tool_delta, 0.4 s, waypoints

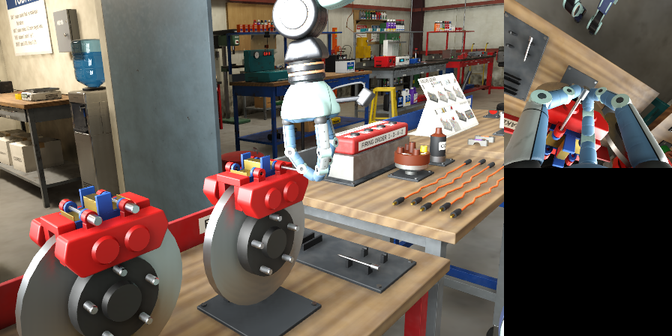R 98 200 700, 8 99 -7, -70 0 -72, 5, tips 0 -20 146, 6 3 146, -4 3 145. Base. Camera 1226, -1 26 97, 100 5 0

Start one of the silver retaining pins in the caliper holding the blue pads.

R485500498500498501503t500515493i480490486m519489485 B500500500
